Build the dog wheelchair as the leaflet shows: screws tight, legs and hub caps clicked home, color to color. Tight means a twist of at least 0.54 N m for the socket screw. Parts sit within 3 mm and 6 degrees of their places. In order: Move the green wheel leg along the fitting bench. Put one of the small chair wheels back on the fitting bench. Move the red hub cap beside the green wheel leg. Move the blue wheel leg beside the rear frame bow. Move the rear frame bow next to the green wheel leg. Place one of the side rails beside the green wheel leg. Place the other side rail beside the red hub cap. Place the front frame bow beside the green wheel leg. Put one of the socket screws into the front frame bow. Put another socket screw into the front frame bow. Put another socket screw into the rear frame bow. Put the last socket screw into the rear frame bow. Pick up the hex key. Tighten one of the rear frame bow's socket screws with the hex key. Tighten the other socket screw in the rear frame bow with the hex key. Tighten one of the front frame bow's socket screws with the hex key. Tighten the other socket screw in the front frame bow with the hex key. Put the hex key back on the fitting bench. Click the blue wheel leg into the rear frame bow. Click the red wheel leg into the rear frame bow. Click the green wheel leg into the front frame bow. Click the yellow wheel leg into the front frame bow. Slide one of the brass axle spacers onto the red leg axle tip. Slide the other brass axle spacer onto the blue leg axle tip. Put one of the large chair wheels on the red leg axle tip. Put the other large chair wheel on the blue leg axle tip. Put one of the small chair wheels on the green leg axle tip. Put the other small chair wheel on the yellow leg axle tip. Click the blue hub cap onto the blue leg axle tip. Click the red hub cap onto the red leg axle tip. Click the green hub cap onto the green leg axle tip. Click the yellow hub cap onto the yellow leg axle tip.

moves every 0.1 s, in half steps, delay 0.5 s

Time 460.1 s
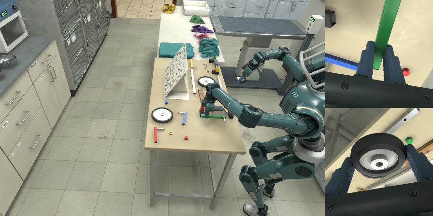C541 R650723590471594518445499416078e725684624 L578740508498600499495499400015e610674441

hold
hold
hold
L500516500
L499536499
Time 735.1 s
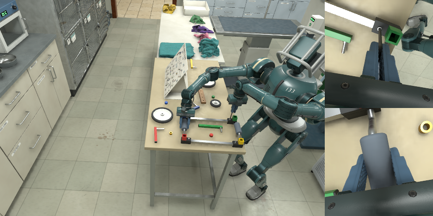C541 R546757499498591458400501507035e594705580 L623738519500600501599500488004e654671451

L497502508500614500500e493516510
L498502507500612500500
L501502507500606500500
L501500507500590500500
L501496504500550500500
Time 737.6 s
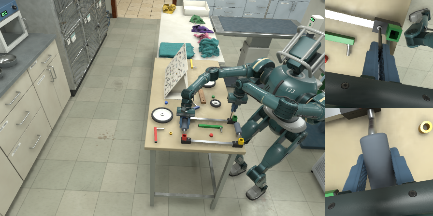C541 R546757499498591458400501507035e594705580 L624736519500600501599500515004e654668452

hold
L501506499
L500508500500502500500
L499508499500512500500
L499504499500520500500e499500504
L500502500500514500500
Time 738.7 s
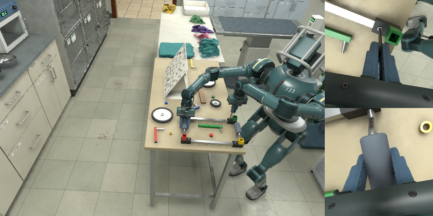C541 R546757499498591458400501507035e594705580 L624738519500600502600500508004e654668452

L497502500500534500500
L497502500500538500500
L497502500500538500500
L497502500500538500500
L497502500500540500500
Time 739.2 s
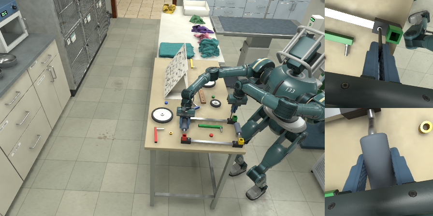C541 R546757499498591458400501507035e594705580 L623738519500600501600500494004e654669452

L497502500500540500500
L499502501499538499500
L499502501499538499500
L499502501500538500500
L499502501500538500500
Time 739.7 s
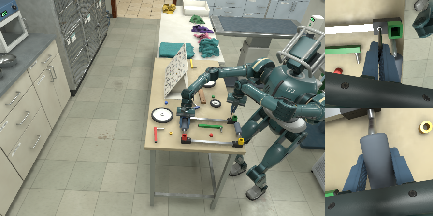C541 R546757499498591458400501507035e594705580 L623738519501600502592500460004e653672451

L499502501500540500500
L497502503500540500500
L500500500500486500500
L501500499
hold
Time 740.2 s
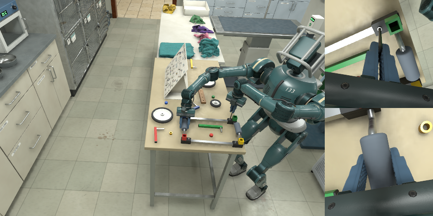C541 R546757499498591458400501507035e594705580 L622738520501600501572500431004e653674452

hold
hold
L500502500500510500500
L499502501500518500500
L499502501500522500500
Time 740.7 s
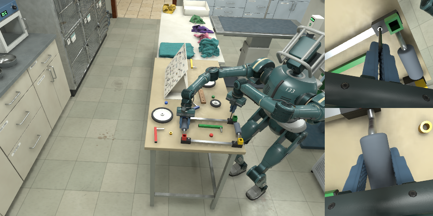C541 R546757499498591458400501507035e594705580 L622738520501600501571500430004e653674452

L499502501500522500500
L499502501500524500500
L499502501500526500500
L499502501500526500500
L499502501500524500500
L499502501499518501500
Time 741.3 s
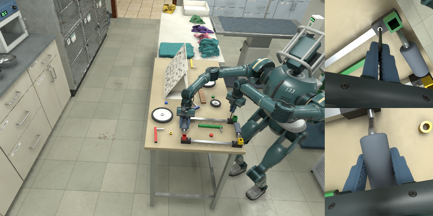C541 R546757499497591458400501507035e594705580 L622738520502600501559500420005e652675452

hold
hold
L501502499499498499500
L501502499499490499500
L501502499500482500500
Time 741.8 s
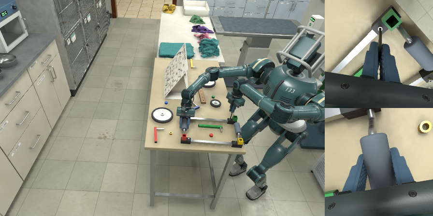C541 R546757499497591458400501508035e594705580 L622738520501600501546500411006e652676452

L501502499500476500500
L500502500500474500500
L500502500500476500500
L500496500500484500500
L500490500500488500500
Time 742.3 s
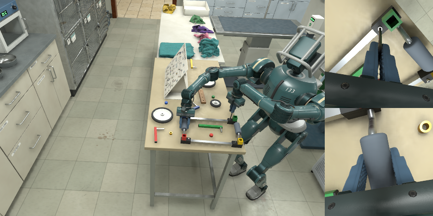C541 R546757499497591458400501508035e594705580 L622738520502600501553500415005e652676452

L500486500500488500500
L500486500500486500500
L501488499500484500500
L501486499500484500500
L501476499500486500500
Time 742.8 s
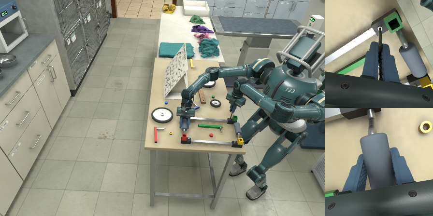C541 R546757499497591458400501507035e594705580 L622737520502600501568499426004e652675452

L500468494500484500500
L500478483500468500500
L499492473500448500500e514480480
L499500467500434500500
L500500466500430500500
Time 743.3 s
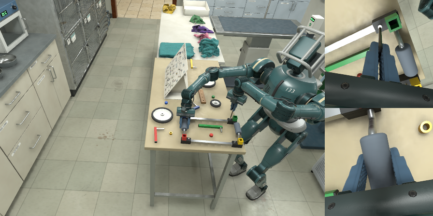C541 R546757499497591458400501507035e594705580 L622732520501600501578500438004e653672452

L502502465500430500500
L499500465500428500500
L499500465500428500500
L499500465500428500500
L501500463500428500500
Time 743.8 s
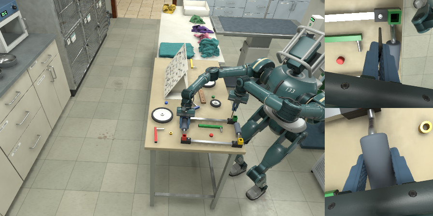C541 R546757499497591458400501507035e594705580 L622730513500600501598500480004e657667446

L500500466500428500500e520478483
L500502466500428500500
L499500465500428500500
L499500465500428500500
L499500465500428500500
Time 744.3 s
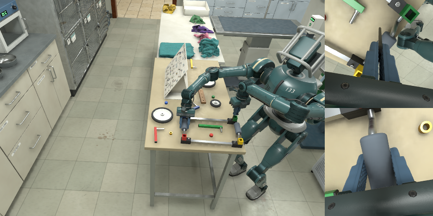C541 R546757499498591458400501507035e594705580 L622730503499600501589500546004e662664440

L500500466500428500500
L500500466499428499500
L500500466500428500500e518482493
L499502465500428500500e521480493
L499500465500428500500
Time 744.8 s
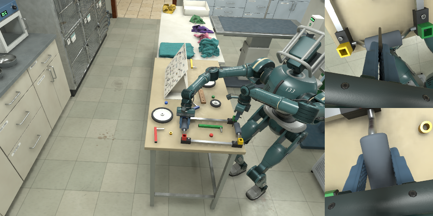C541 R546757499498591458400501507035e594705580 L622730493498600500534500594004e668659435

L499500465500428500500
L499500465500428500500
L500500466500430500500
L499500467500434500500
L499500470500438500500
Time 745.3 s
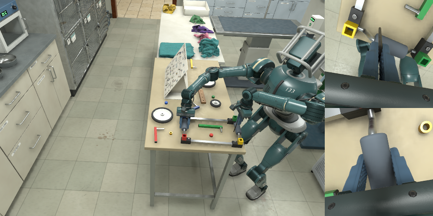C541 R546757499498591458400501507035e594705580 L622730484499600499474500597004e673655432

L497500477500452500500
L499500484499468499500
L500500492499484499500
hold
L500500500500500500500
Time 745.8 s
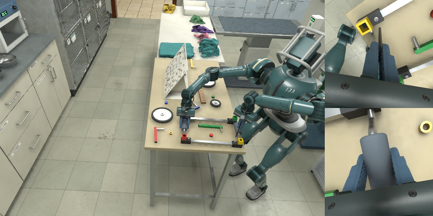C541 R546757499498591458400501507035e594705580 L622730475499600499419500558004e677652430

L500500500
L500502500
L500508500500498500500
L497516500
L497518500501498501500
L497516500501498501500
L500514500
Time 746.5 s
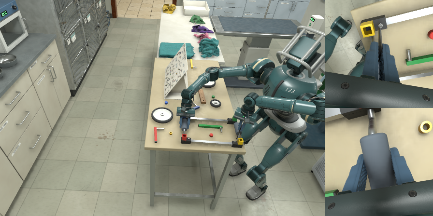C541 R546757499498591458400501507035e594705580 L622731473500600498413501550004e678651430

L499512501
L499510501
L500510500
hold
L500506500
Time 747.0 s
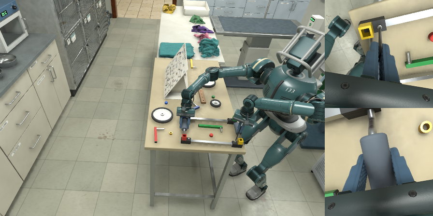C541 R546757499498591458400501507035e594705580 L622734473499600499412500548004e677653430

Le499494504
hold
hold
hold
L501502499500528500500
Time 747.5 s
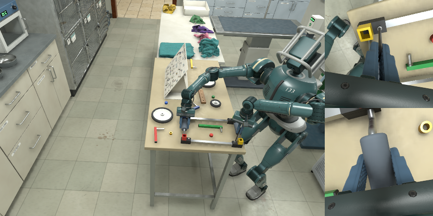C541 R546757499498591458400501507035e594705580 L622737473499600499412500548004e676654430

L503502497500558500500
L503502494500584500500
L504502493500602500500
L503502492500610500500
L502502490500612500500e504524482
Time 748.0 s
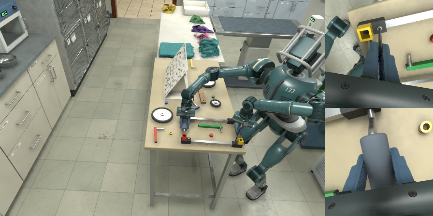C541 R546757499498591458400501507035e594705580 L622737473499600498416500555004e676653430

L500502492500612500500e504522485
L497502491500612500500
L496502493500614500500
L496502493500614500500
L494502494501612501500e499520490
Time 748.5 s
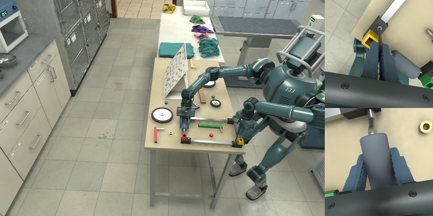C541 R546757499498591458400501507035e594705580 L623737472499600500481500598004e677660424

L493502496501612501500e497516494
L492502497500612500500
L492502500500612500500
L492502500500612500500
L491502503500612500500e492518500
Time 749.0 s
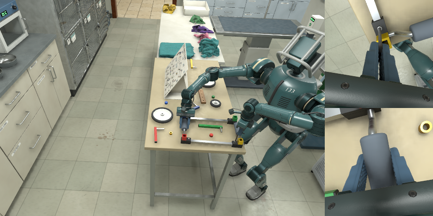C541 R546757499498591458400501507035e594705580 L622737470500600501575500566004e677666421

L493502504500612500500e491512503
L494502506500612500500e491512503
L494502506500610500500e493514501
L496502507500610500500e493514501
L498502507500602500500e496510501
